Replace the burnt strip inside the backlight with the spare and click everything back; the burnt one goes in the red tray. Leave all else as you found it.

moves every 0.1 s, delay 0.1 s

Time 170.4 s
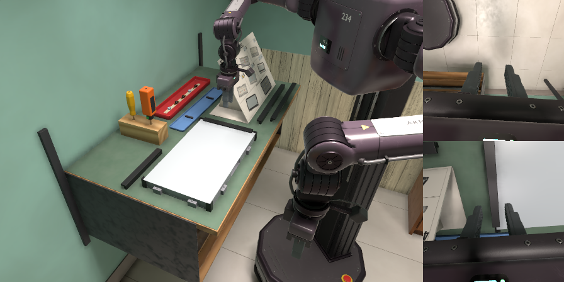C536 R518648523500600500456500410035e542557589 L550647355501600500451500413035e620559348

hold
L501499501
hold
hold
B502504495
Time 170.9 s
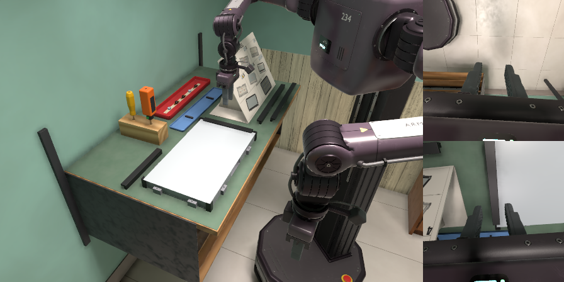C536 R517647523500600500456500410035e542556589 L550648356501600500451500413035e620559348

B505511485
B509518475
B513525465
B517532456
R501499498 B520538448
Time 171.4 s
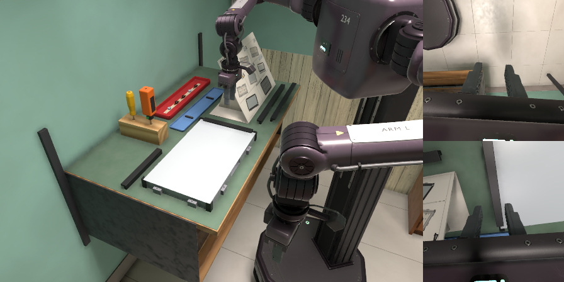C536 R520647523500600500449500414035e548556586 L537648353500600500443500418035e608559340

B522543441
B525547435
B528550429
B529553426
B530555423
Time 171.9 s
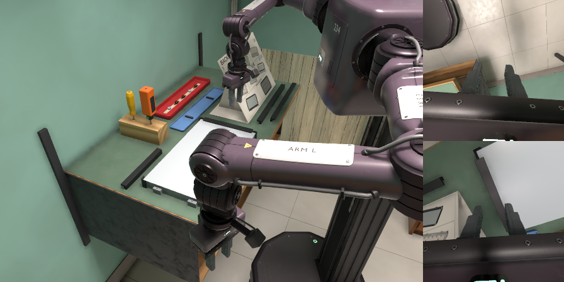C536 R526647518500600500429500430035e567556574 L500648349500600500424500434035e568559320

B531555423
B531554423
B529553425
B528551428
B526548432
